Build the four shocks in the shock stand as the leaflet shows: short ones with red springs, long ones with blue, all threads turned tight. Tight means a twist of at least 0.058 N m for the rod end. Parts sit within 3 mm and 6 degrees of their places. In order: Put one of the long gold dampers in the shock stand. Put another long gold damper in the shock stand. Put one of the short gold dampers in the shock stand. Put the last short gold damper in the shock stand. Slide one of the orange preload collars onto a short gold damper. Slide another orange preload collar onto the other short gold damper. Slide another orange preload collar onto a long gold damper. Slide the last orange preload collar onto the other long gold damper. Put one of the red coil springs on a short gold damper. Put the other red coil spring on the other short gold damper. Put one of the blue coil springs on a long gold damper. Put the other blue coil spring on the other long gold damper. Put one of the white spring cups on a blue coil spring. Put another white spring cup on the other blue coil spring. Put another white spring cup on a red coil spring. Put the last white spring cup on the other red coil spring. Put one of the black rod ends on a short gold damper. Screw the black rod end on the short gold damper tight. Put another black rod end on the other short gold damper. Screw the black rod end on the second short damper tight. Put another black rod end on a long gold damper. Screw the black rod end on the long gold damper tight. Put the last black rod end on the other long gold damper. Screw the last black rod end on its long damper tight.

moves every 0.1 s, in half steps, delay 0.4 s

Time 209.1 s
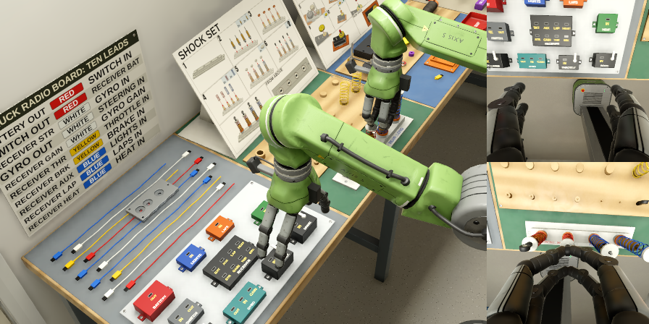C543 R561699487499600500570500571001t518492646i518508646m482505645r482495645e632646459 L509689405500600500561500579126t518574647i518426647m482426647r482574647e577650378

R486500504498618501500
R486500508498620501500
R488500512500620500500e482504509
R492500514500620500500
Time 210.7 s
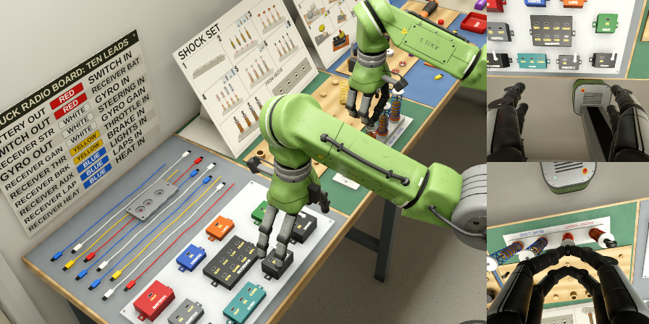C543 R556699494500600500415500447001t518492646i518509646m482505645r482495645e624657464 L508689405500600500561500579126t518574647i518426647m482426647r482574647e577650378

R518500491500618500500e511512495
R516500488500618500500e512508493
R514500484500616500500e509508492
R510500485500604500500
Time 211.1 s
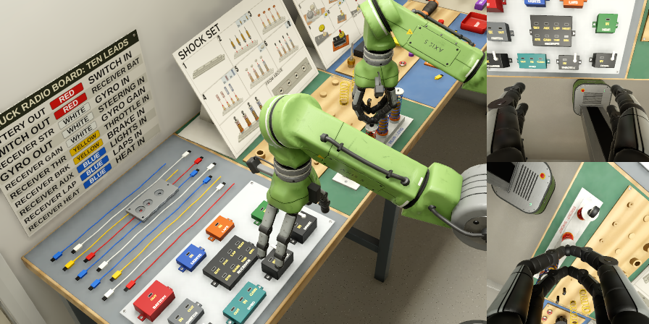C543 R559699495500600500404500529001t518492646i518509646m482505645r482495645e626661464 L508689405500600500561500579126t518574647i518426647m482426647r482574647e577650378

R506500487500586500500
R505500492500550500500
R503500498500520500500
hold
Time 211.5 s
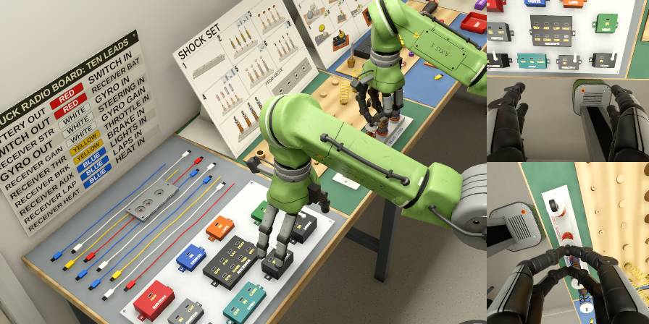C543 R562699492500600500456500590001t518492646i518509646m482505645r482495645e629663462 L508689405500600500561500579126t518574647i518426647m482426647r482574647e577650378

hold
Rt500517491i500477488m500479487r500522487
Rt500506498i500492497m500492497r500508497
Rt500499500i500501500m500501500r500499500
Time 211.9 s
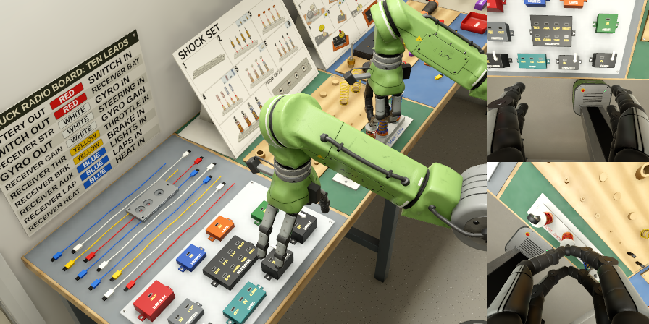C543 R562699491499600500486500599001t518492646i518508646m482505645r482495645e629664462 L508689405500600500561500579126t518574647i518426647m482426647r482574647e577650378

R503500501500494500500t500499500i500501500r500499500
R500500504500464500500t500498500i500501500m500501500r500499500
R499500510500430500500t500498500i500502500m500502500r500498500
R497498514500402500500t500494500i500505500m500507500r500493500
R492498514500386500500t500491500i500509500m500510500r500490500
R488498512500378500500t500494500i500507500
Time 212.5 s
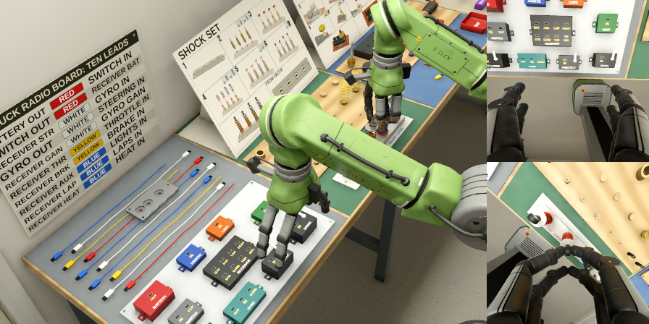C543 R562699491499600500476500597005t518490646i518511646m482507646r482493646e629663462 L508689405500600500561500579126t518574647i518426647m482426647r482574647e577650378

R486498508500378500500i500504500
R484496505501378502500m500503500r500497500
R484498500501376502500
R484498496501376502500
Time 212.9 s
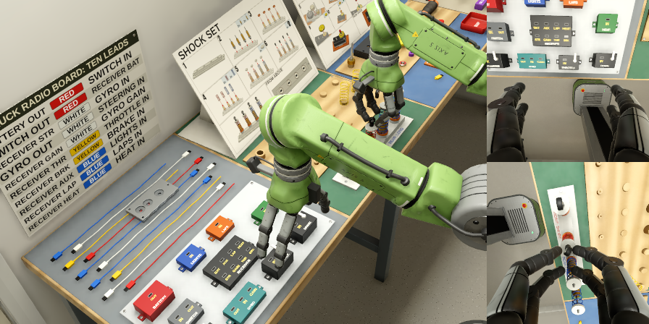C543 R560699494500600500416500554020t518481646i518518646m482515646r482484646e627660463 L508689405500600500561500579126t518574647i518426647m482426647r482574647e577650378

R484498493500378500500
R487498489500378500500
R490498487501378502500
R494498483501378502500
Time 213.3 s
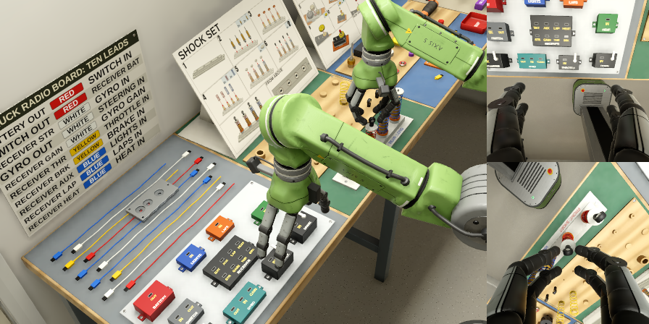C543 R557699494500600500405500470022t518481646i518519646m482518646r482482646e625657464 L508689405500600500561500579126t518574647i518426647m482426647r482574647e577650378

R497498480500376500500
R500498481500376500500e504478491 Le498502501
R503500482500378500500
R507500481500378500500
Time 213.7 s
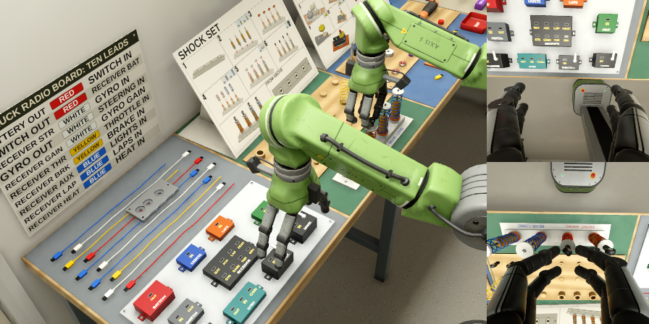C543 R554699492500600500462500408022t518481646i518519646m482518646r482482646e624654463 L508689405500600500561500579126t518574647i518426647m482426647r482574647e577650378

R513500483500378500500
R515496486501376502500
R519498489500378500500
R519500493500376500500
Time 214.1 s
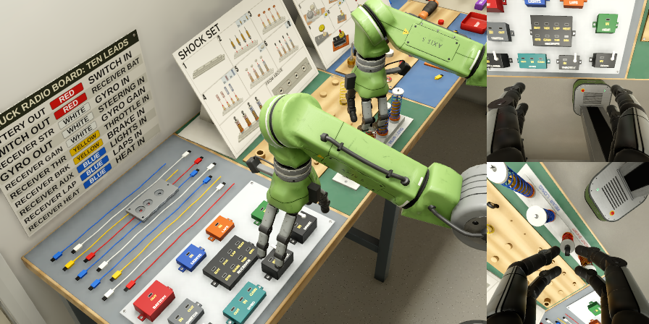C543 R554699488500600500546500411022t518481646i518519646m482518646r482482646e625650461 L508689405500600500561500579126t518574647i518426647m482426647r482574647e577650378

R521500496500378500500
R522498501500378500500
R519498505500378500500
R518498510500378500500
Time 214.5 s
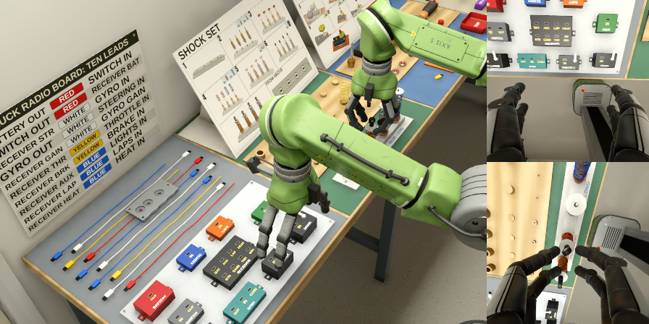C543 R557699486500600500598500478022t518481646i518519646m482518646r482482646e629648459 L508689405500600500561500579126t518574647i518426647m482426647r482574647e577650378

R517500513500378500500
R514500515500376500500
R511500514500378500500
R507498515500392500500
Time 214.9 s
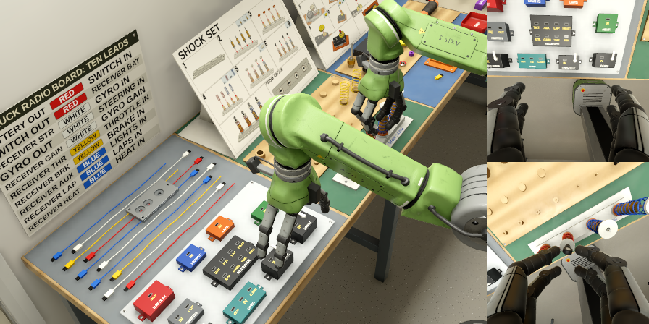C543 R561699487500600500580500560022t518481646i518519646m482518646r482482646e632645459 L508689405500600500561500579126t518574647i518426647m482426647r482574647e577650378

R504498514500412500500
R502498508500448500500
R504498502500478500500
R502498499
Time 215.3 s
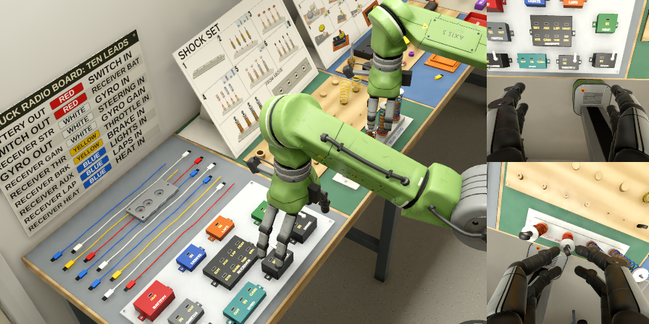C543 R563699490500600500509500600022t518481646i518519646m482518646r482482646e634641459 L508689405500600500561500579126t518574647i518426647m482426647r482574647e577650378

hold
Rt500502500i500498500m500499500r500502500
Rt500504500i500496500m500497500r500504500
Rt500504500i500496500
